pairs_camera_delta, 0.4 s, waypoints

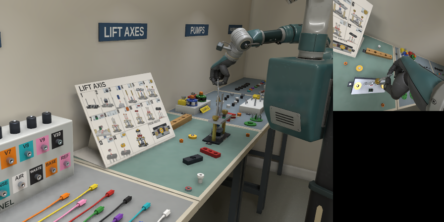R 224 -105 1426, 1 98 19, -60 -15 79, 0, tips 17 36 106, 19 53 108, 6 45 62, -10 43 56, -22 41 51. Base. Camera 504, 5 -96 -27

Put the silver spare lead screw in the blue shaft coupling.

position x=+0 y=+7 z=+4 rotation rx=-0.8 ry=+0.2 rz=-0.8 thumb thumb_x=+1 thumb_y=+5 thumb_z=-3 index index_x=+1 index_y=-6 index_z=-3 middle middle_x=+0 middle_y=-1 middle_z=+1 ring ring_x=+0 ring_y=+0 ring_z=+0 little little_x=+0 little_y=+0 little_z=+0 | base forward=+0 left=-1 turn_left=+0.0
